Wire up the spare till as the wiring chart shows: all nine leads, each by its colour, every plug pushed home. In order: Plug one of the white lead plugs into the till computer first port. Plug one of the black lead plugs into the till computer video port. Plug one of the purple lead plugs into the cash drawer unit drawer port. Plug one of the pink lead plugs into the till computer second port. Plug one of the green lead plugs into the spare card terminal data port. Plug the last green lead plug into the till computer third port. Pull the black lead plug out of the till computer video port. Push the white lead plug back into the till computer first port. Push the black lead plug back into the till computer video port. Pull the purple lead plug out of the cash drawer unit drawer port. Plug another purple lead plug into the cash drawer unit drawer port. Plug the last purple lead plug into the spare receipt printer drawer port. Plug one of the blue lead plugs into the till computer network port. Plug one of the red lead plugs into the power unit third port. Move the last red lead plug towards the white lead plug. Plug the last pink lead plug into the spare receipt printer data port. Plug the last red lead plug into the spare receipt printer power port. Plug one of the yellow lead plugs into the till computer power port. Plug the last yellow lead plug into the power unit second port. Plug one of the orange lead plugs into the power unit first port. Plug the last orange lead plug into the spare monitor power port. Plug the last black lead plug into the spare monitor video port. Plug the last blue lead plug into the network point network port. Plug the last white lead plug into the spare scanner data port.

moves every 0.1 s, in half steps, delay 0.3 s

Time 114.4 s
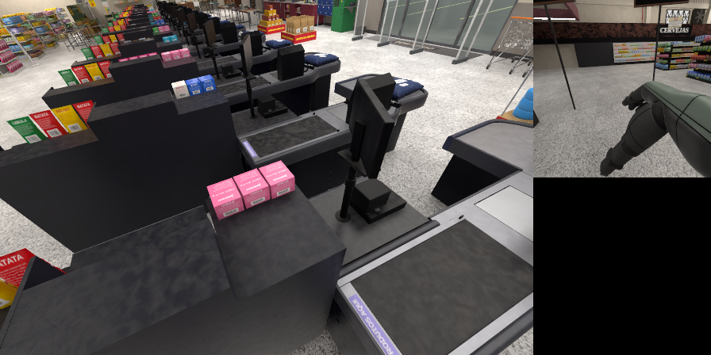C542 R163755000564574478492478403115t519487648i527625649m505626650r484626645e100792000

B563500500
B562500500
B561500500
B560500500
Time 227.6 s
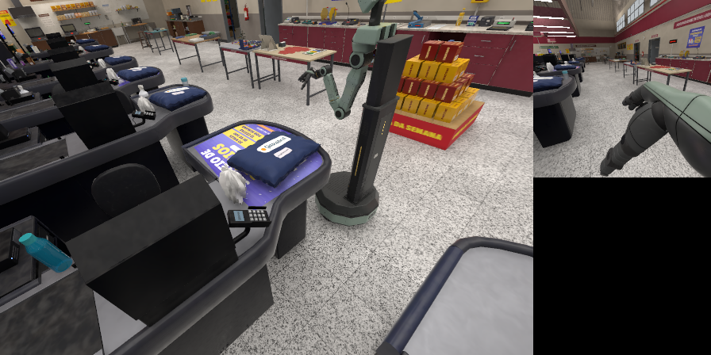C540 R559668752434574516498478597115t519487648i527625649m505626650r484626645e630706675

B559499494
B558499494
B556500496
B554500497
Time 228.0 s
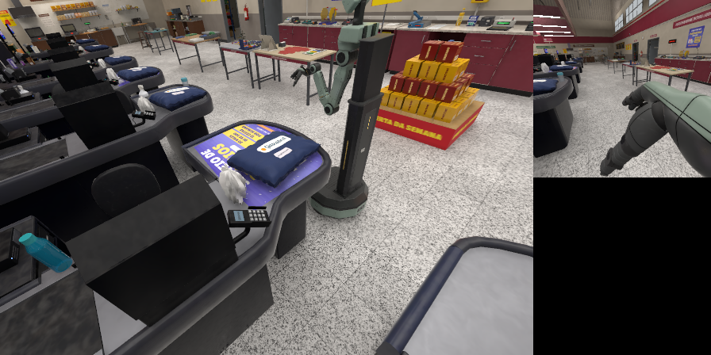C540 R544668776434574517500478597115t519487648i527625649m505626650r484626645e614706697

B553500495
B551500495
B549500496
B547500496
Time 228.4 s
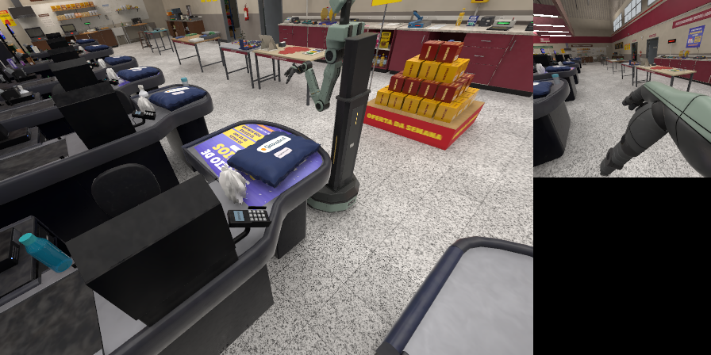C540 R531668798435574518501478597115t519487648i527625649m505626650r484626645e600706719

B544500495
B542500495
B540500496
B538500497
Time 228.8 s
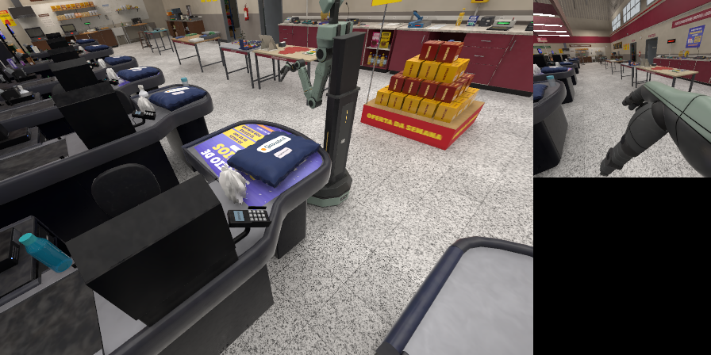C540 R520668818435574518502478597115t519487648i527625649m505626650r484626645e588706737

B535500497
B533500497
B530500497
B528500497
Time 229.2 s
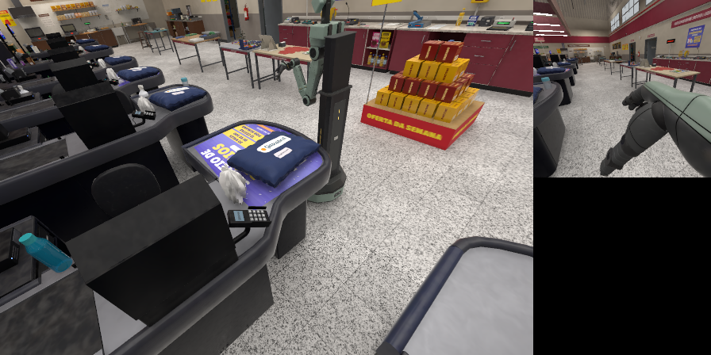C540 R511668834435574519504478597115t519487648i527625649m505626650r484626645e578706752

B525500498
B522500498
B519500498
B517500498
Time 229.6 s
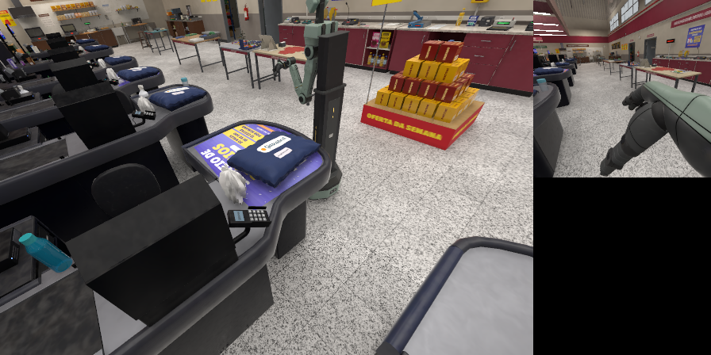C540 R504668846435574520504478597115t519487648i527625649m505626650r484626645e571706764

B514500499
B511500499
B508500500
B505500500
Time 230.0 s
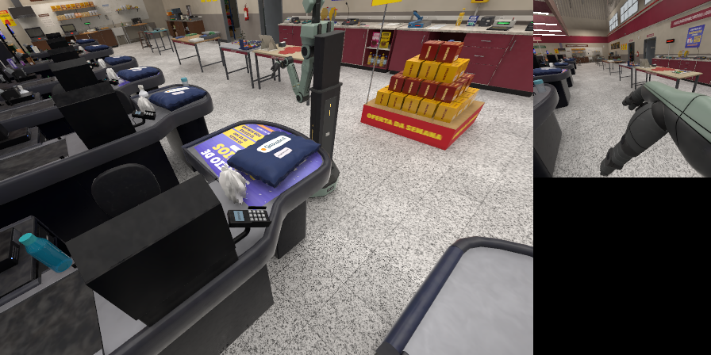C540 R500668854435574520505478597115t519487648i527625649m505626650r484626645e566706772

hold
B502500500
B504500500
B506500500
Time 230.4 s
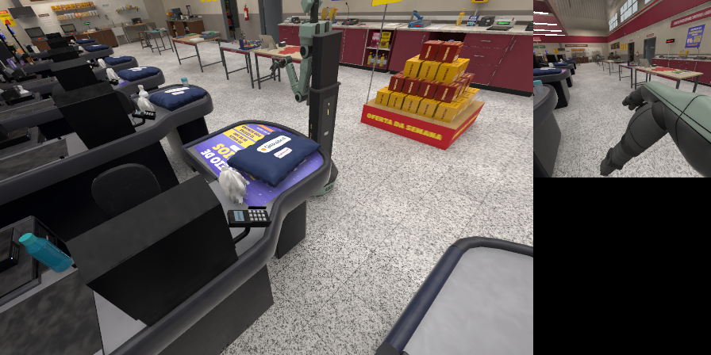C540 R498668857436574520505478597115t519487648i527625649m505626650r484626645e564706775

B509500500
B512500500
B515500500
B518500500
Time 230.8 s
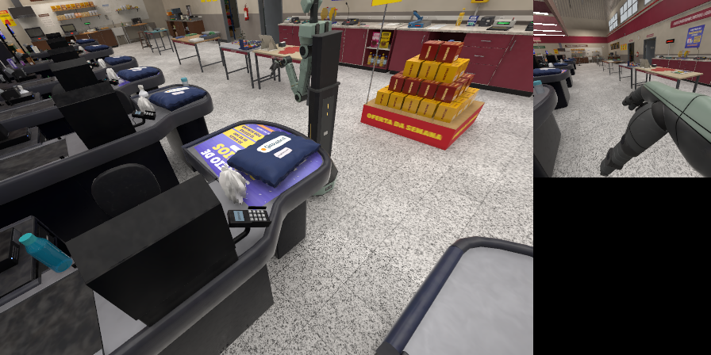C540 R497668859435574520505478597115t519487648i527625649m505626650r484626645e563706776

B521500499
B523500499
B526500499
B529500500
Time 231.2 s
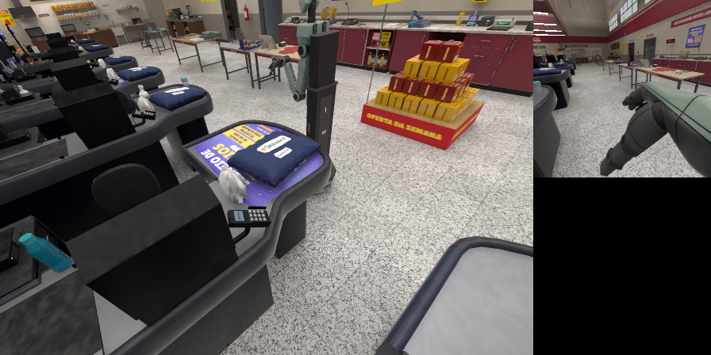C540 R494668864435574520505478597115t519487648i527625649m505626650r484626645e559706782

B531500500
B534500499
B537500499
B539500499
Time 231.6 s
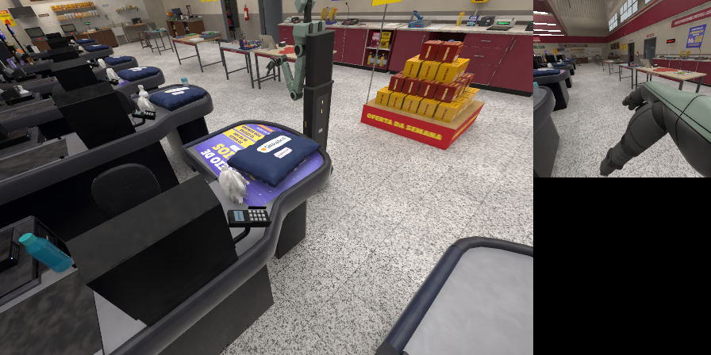C540 R488668874435574521505478597115t519487648i527625649m505626650r484626645e553706792

B541500499
B543500499
B545500499
B548500499
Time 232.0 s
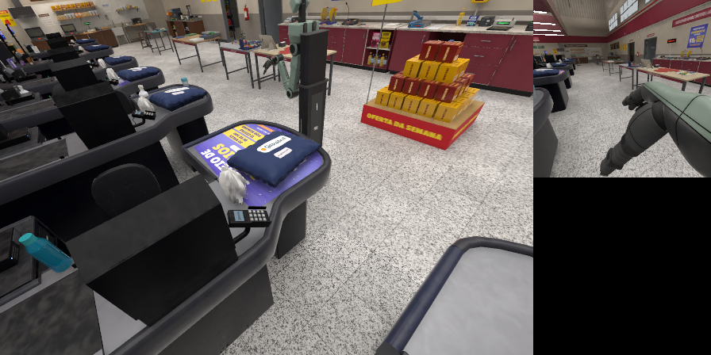C540 R479668888436574521506478597115t519487648i527625649m505626650r484626645e545706805

B550500499
B552500499
B553500499
B555500499
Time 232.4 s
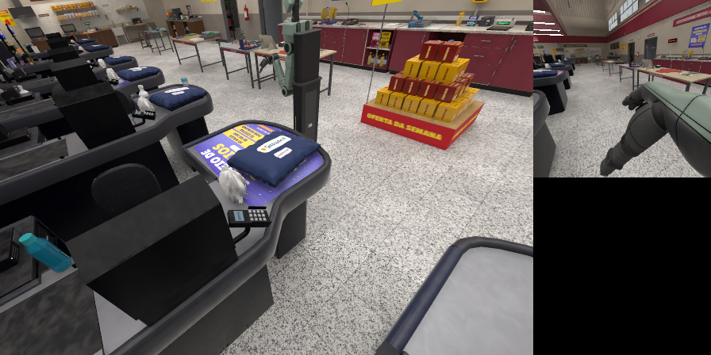C540 R469668905436574521506478597115t519487648i527625649m505626650r484626645e534706822

B557500499
B558500499
B559500499
B561500499
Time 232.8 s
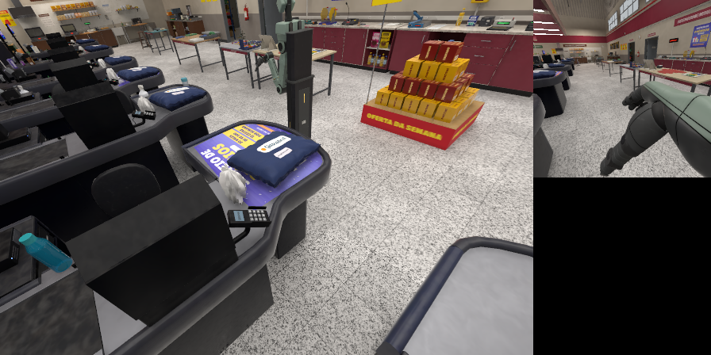C540 R456668926436574521506478597115t519487648i527625649m505626650r484626645e521706843

B562500499
B563500499
B564500499
B565500499
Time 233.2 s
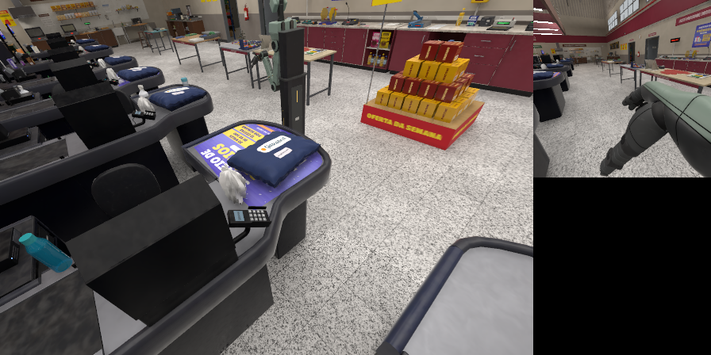C540 R442668948436574521506478597115t519487648i527625649m505626650r484626645e507706865

B566500499
B566500499
B566500499
B567500499
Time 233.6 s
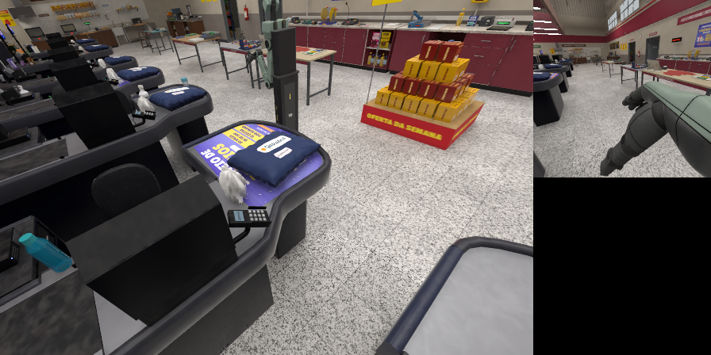C540 R428668973436574521507478597115t519487648i527625649m505626650r484626645e492706890

B567500498
B567500498
B567500499
B567500499
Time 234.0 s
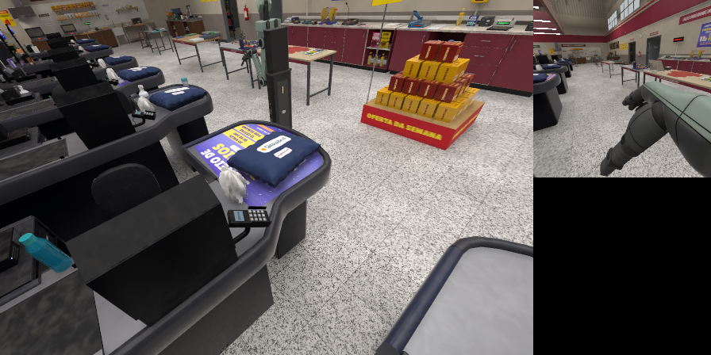C540 R412668999436574522507478597115t519487648i527625649m505626650r484626645e476706915

B567500499
B566500499
B566500499
B565499498
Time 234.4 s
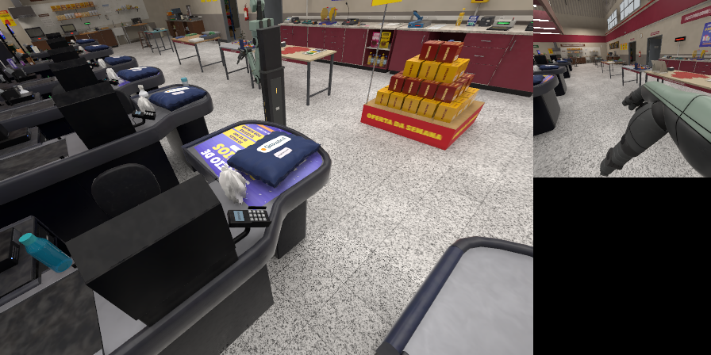C540 R397668999436574522507478597115t519487648i527625649m505626650r484626645e461706941

B564499498
B563500501
B562500502
B561500499
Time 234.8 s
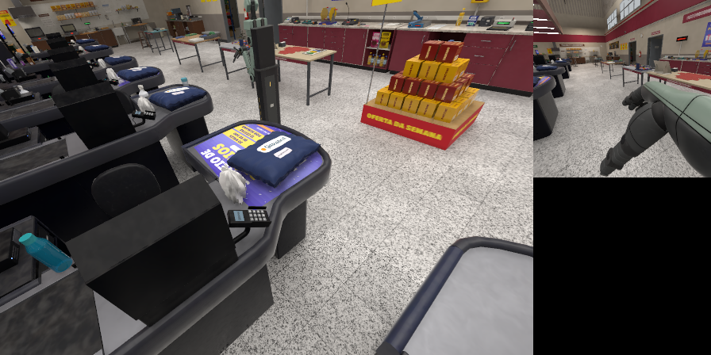C540 R382668999436574522508478597115t519487648i527625649m505626650r484626645e445706966

B560500499
B558500499
B557500499
B555500499
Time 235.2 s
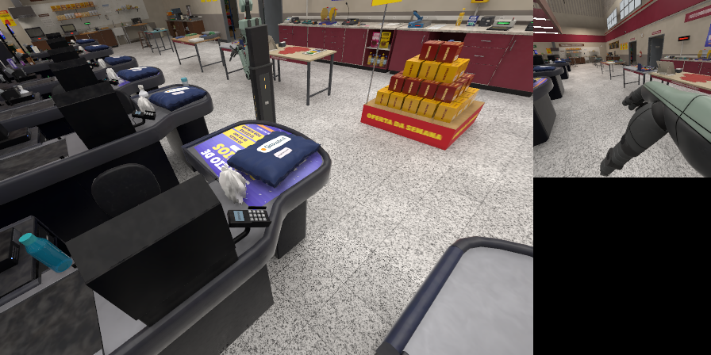C540 R368668999436574522508478597115t519487648i527625649m505626650r484626645e431706990

B554500499
B552500499
B550500499
B547500499
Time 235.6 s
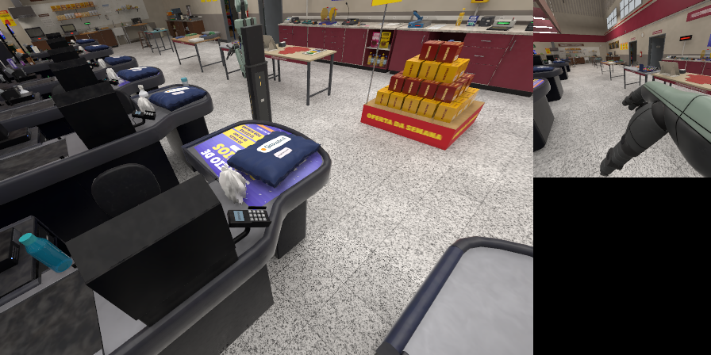C540 R355668999436574522508478597115t519487648i527625649m505626650r484626645e418706999

B546500499
B544500499
B542500499
B539500499
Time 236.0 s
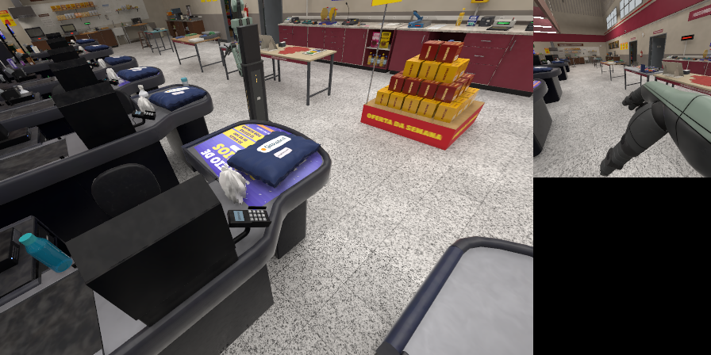C540 R343668999436574523509478597115t519487648i527625649m505626650r484626645e406706999

B536500499
B534500500
B532500500
B529500500
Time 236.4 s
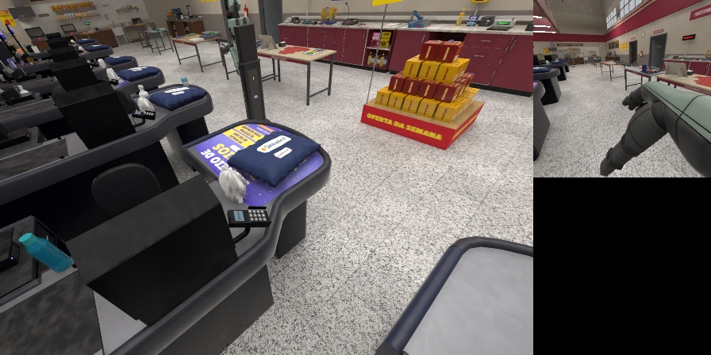C540 R334668999436574523509478597115t519487648i527625649m505626650r484626645e397706999

B526500499
B524500499
B521500500
B518500500
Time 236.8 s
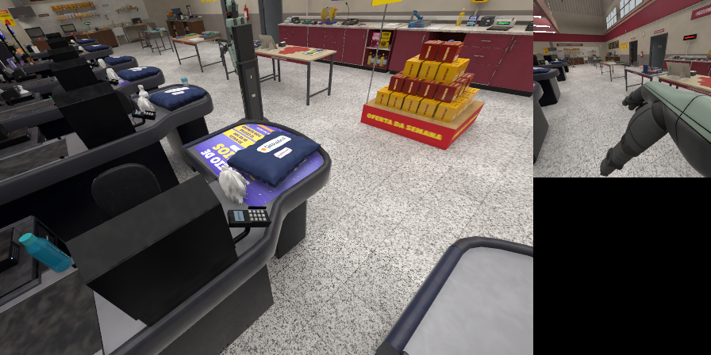C540 R327668999436574523509478597115t519487648i527625649m505626650r484626645e389706999

B515500500
B513500500
B510500500
B507500500
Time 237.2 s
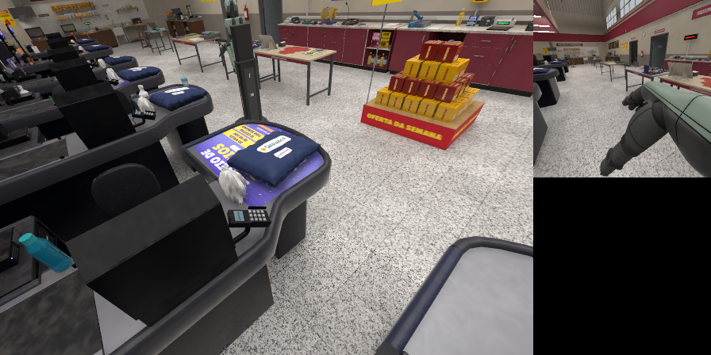C540 R322668999436574523509478597115t519487648i527625649m505626650r484626645e385706999

B504500500
hold
B502500500
B504500500
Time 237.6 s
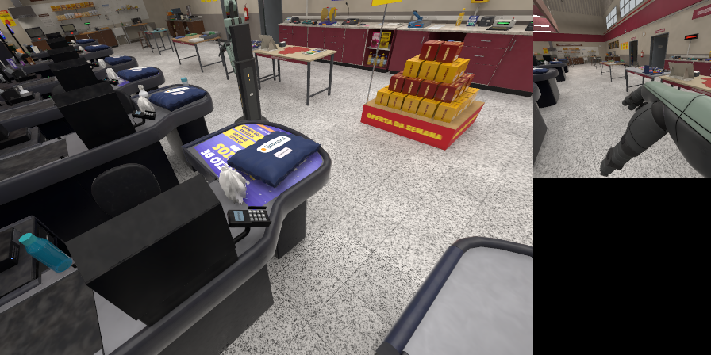C540 R320668999436574523509478597115t519487648i527625649m505626650r484626645e382706999

B507500500
B510500500
B514500500
B517500500
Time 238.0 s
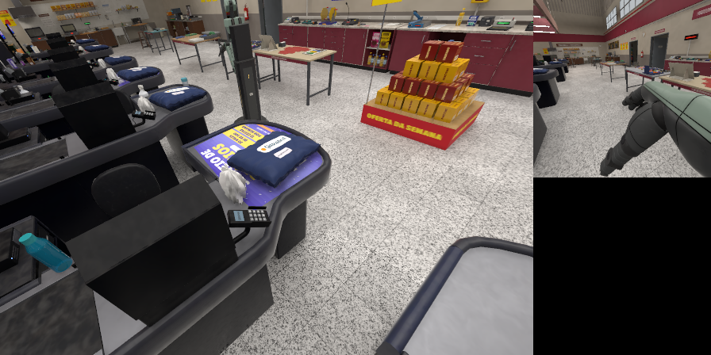C540 R320668999436574523509478597115t519487648i527625649m505626650r484626645e382706999

B519500500
B521500500
B524500500
B527500500
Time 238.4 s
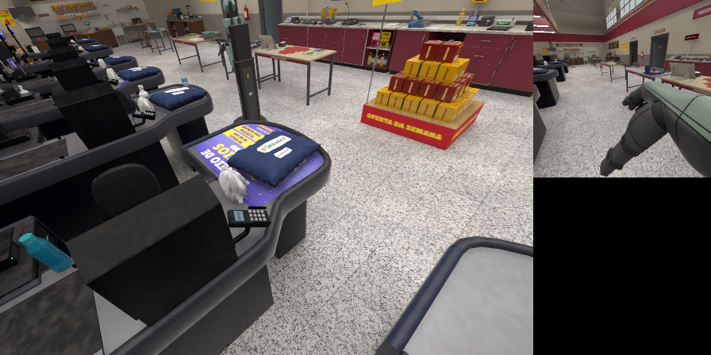C540 R316668999436574523509478597115t519487648i527625649m505626650r484626645e379706999

B530500500
B532500500
B534500500
B537500500
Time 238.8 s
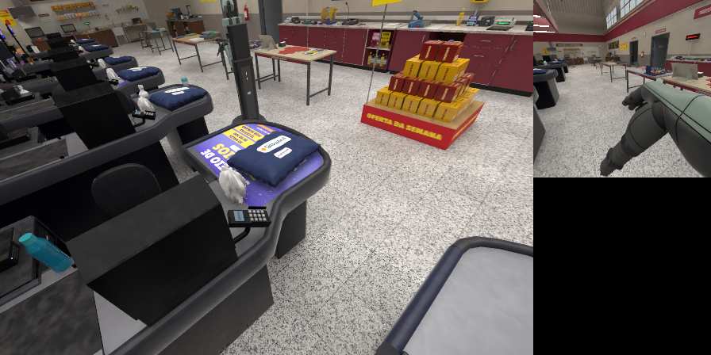C540 R311668999436574523509478597115t519487648i527625649m505626650r484626645e373706999

B540500500
B542500500
B544500500
B546500500
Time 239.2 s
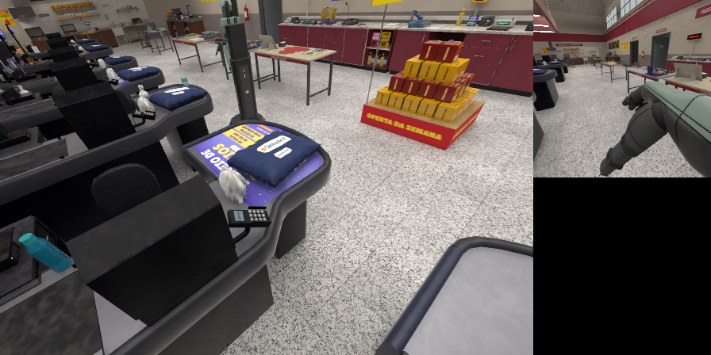C540 R303668999436574523509478597115t519487648i527625649m505626650r484626645e365706999

B548500500
B550499500
B552499500
B554500502
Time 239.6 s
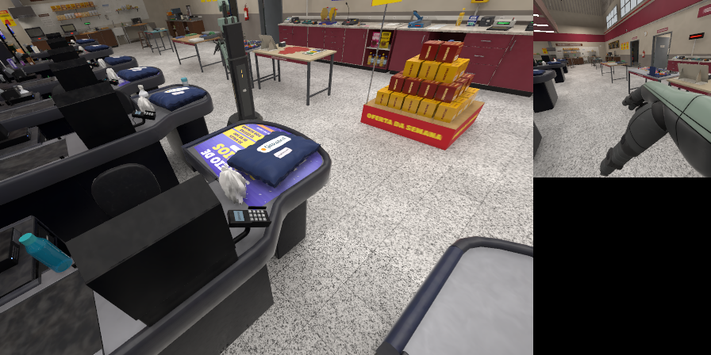C540 R293668999436574523509478597115t519487648i527625649m505626650r484626645e355706999

B555500502
B557500500
B559500500
B560500500
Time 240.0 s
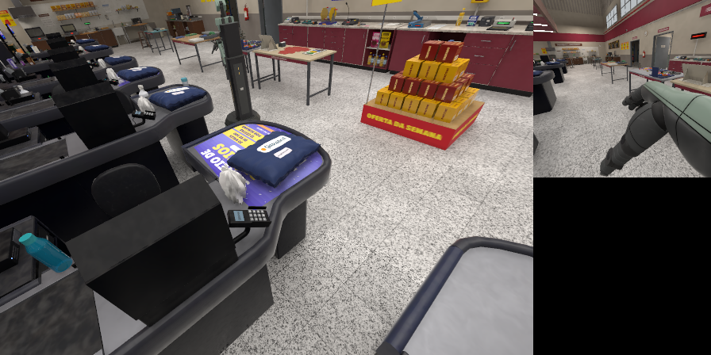C540 R281668999436574523509478597115t519487648i527625649m505626650r484626645e344706999

B561500500
B562500500
B563500500
B564500500
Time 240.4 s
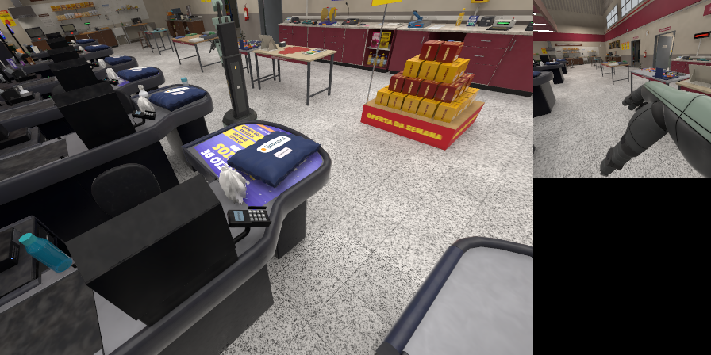C540 R268668999436574523509478597115t519487648i527625649m505626650r484626645e330706999

B565500500
B566500500
B567500500
B567500500
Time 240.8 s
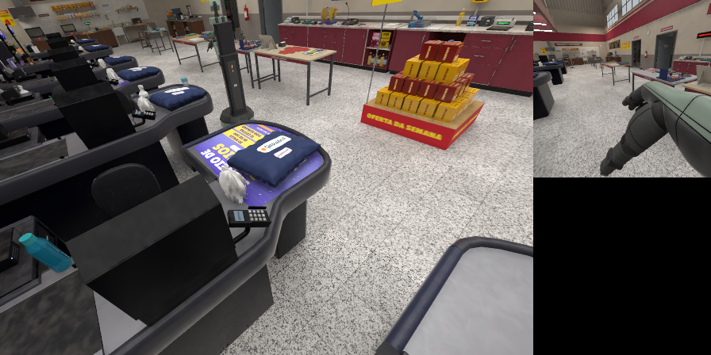C540 R254668999436574523509478597115t519487648i527625649m505626650r484626645e316706999

B566500500
B567500500
B567500500
B567500500
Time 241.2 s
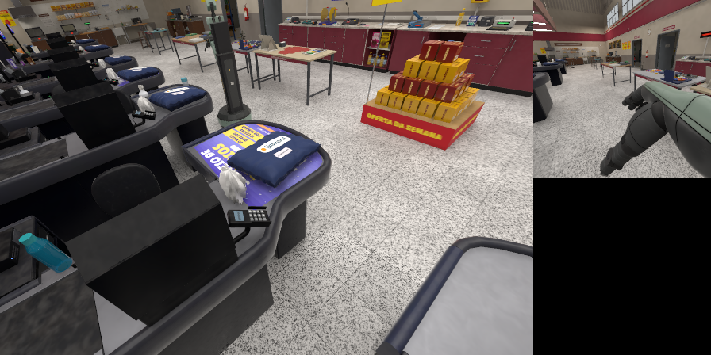C540 R239668999436574523509478597115t519487648i527625649m505626650r484626645e301706999

B567500500
B567500500
B566500500
B565500500
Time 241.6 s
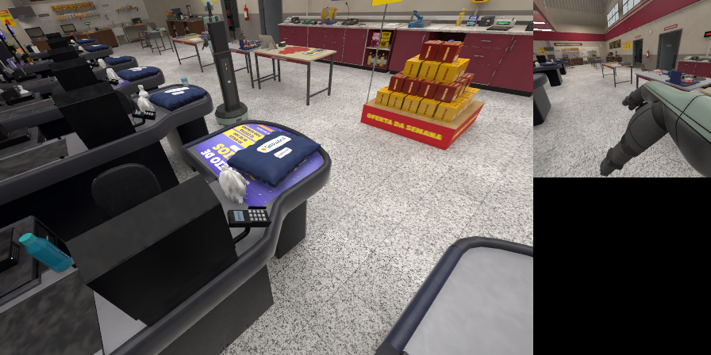C540 R225668999436574523509478597115t519487648i527625649m505626650r484626645e286706999

B565500501
B564500501
B563500500
B562500500
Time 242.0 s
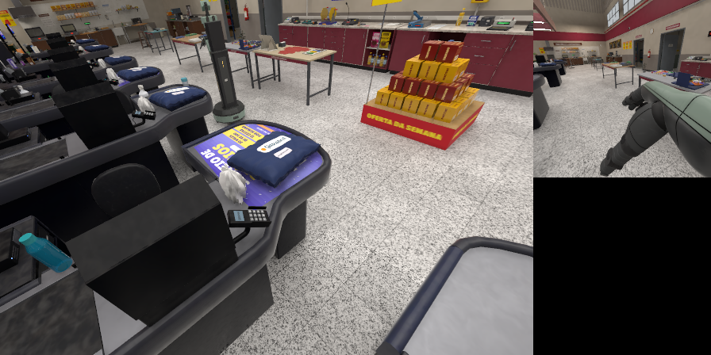C540 R208668999436574523509478597115t519487648i527625649m505626650r484626645e270706999

B561500500
B560500500
B559500500
B557500500
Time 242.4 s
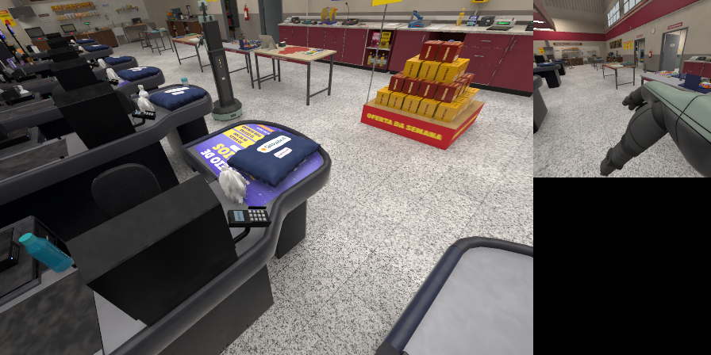C540 R193668999436574523509478597115t519487648i527625649m505626650r484626645e256706999

B555500500
B553500500
B552500500
B550500500
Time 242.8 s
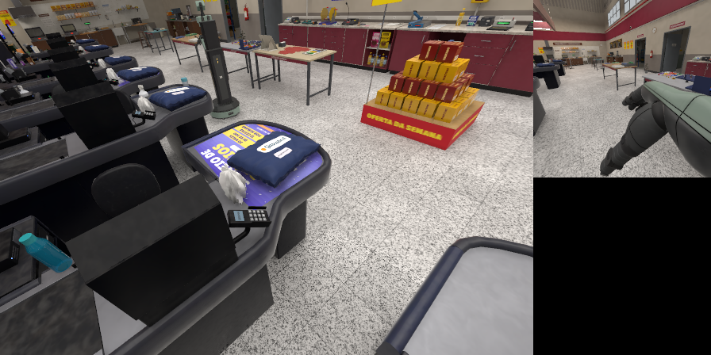C540 R180668999436574523509478597115t519487648i527625649m505626650r484626645e243706999

B548500500
B546500500
B544500500
B542500500
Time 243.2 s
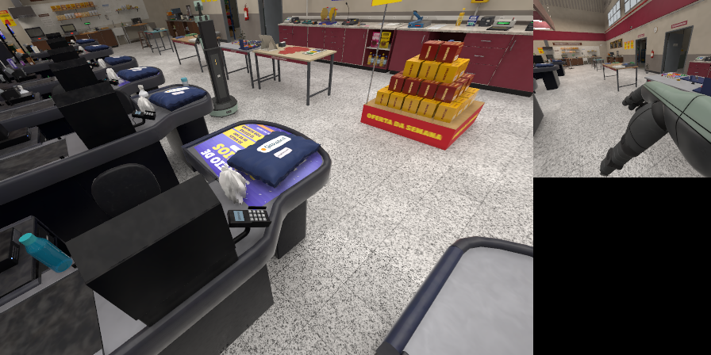C540 R168668999436574523509478597115t519487648i527625649m505626650r484626645e231706999

B539500500
B537500500
B534500500
B532500500
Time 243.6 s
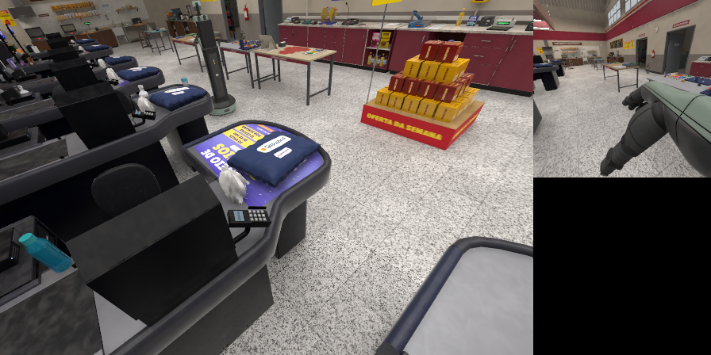C540 R158668999436574523509478597115t519487648i527625649m505626650r484626645e220706999

B529500500
B527500500
B524500500
B522500500
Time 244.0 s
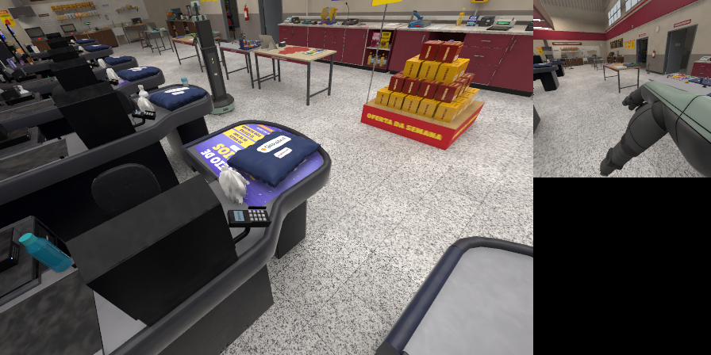C540 R150668999436574523509478597115t519487648i527625649m505626650r484626645e213706999

B519500500
B516500500
B513500500
B510500500
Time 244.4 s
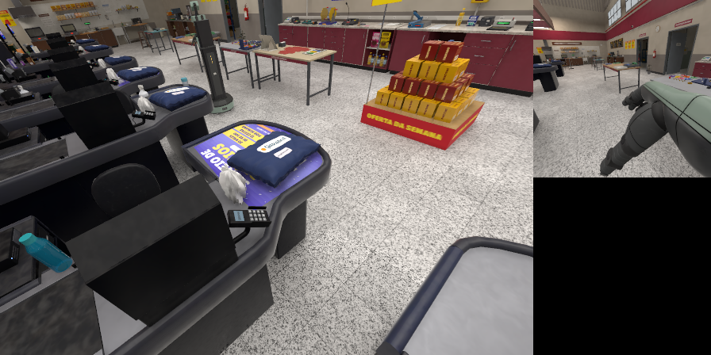C540 R144668999436574523509478597115t519487648i527625649m505626650r484626645e207706999

B507500500
B504500500
hold
hold
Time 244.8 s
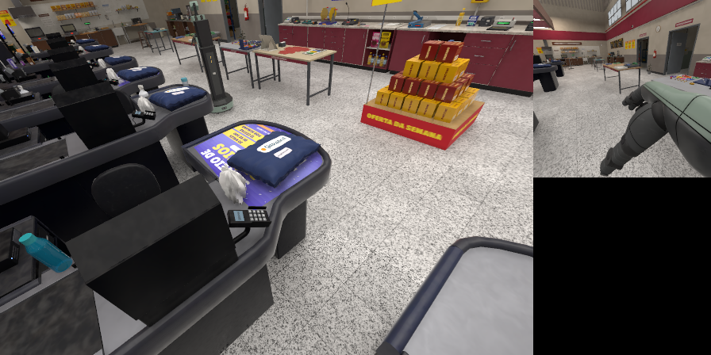C540 R141668999436574523509478597115t519487648i527625649m505626650r484626645e204706999

hold
B501500500
B503500500
B505500501
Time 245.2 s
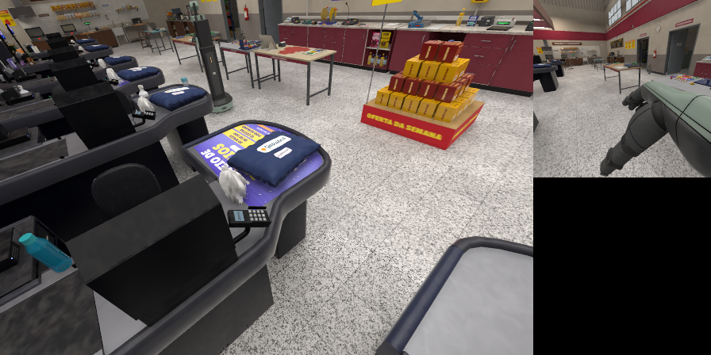C540 R141668999436574523509478597115t519487648i527625649m505626650r484626645e203706999

B508500501
B511500501
B515500501
B517500502
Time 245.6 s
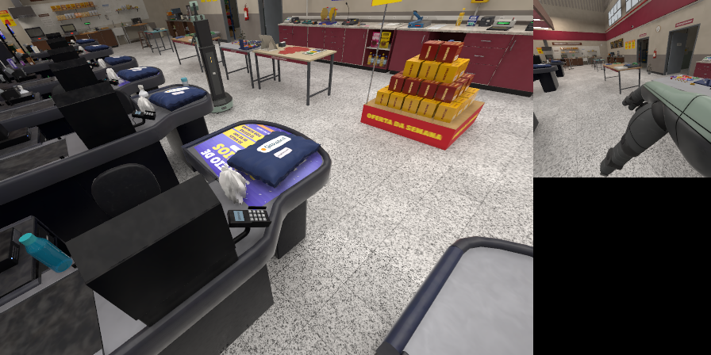C540 R140668999436574523509478597115t519487648i527625649m505626650r484626645e203706999

B520500502
B523500503
B525500503
B528500503
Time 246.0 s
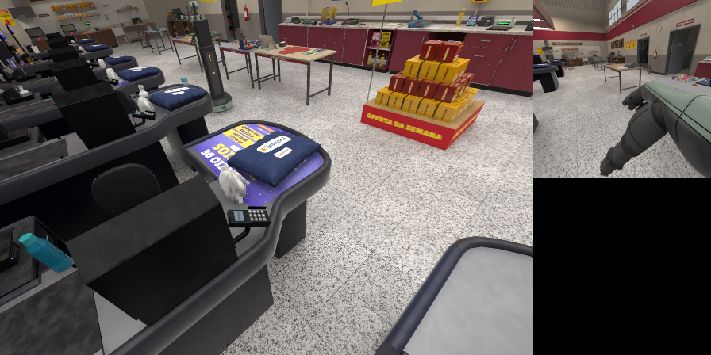C540 R137668999436574523509478597115t519487648i527625649m505626650r484626645e199706999

B531500503
B533500503
B535500504
B538500504
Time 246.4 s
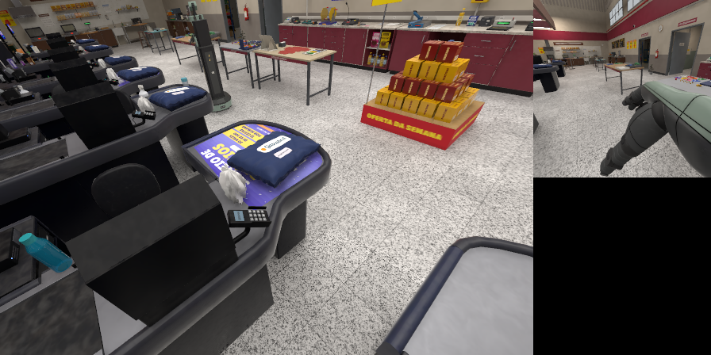C540 R130668999436574522508478597115t519487648i527625649m505626650r484626645e193706999

B541500504
B543500504
B545500505
B547500505
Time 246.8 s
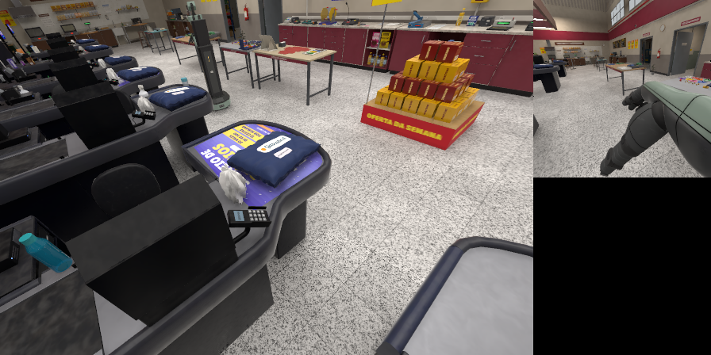C540 R120668999436574521507478597115t519487648i527625649m505626650r484626645e185706999

B549500505
B551500505
B553500505
B555500505
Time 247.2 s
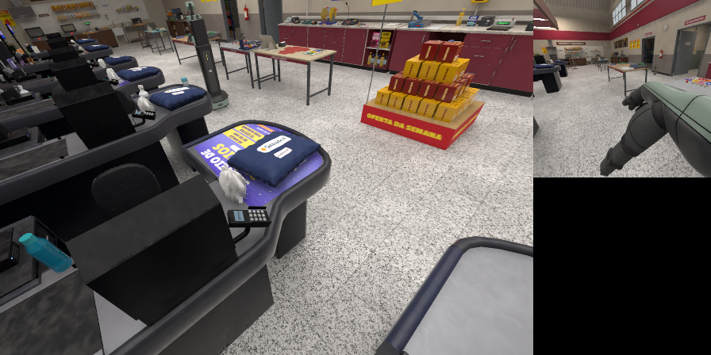C540 R108668999436574521506478597115t519487648i527625649m505626650r484626645e173706999

B556501506
B557501506
B559500504
B561500504
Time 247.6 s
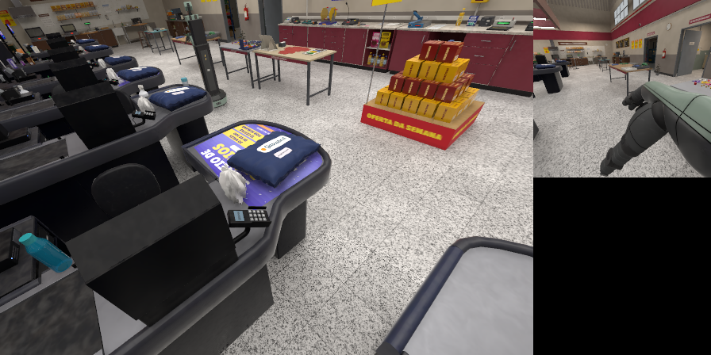C540 R093668999435574520504478597115t519487648i527625649m505626650r484626645e160706999

B562501506
B563501506
B564500505
B564500505
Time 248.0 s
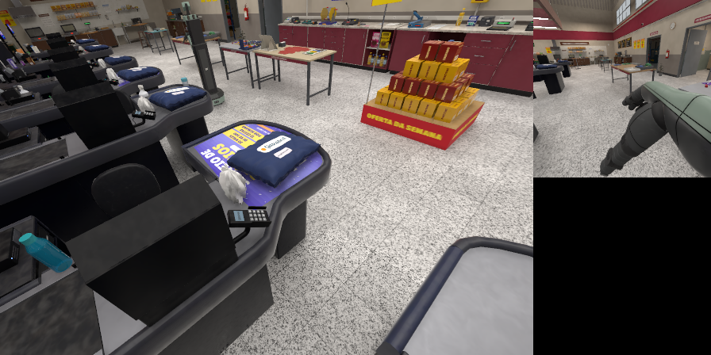C540 R077668999435574519502478597115t519487648i527625649m505626650r484626645e145706999

B565501507
B566501507
B567500505
B567500505
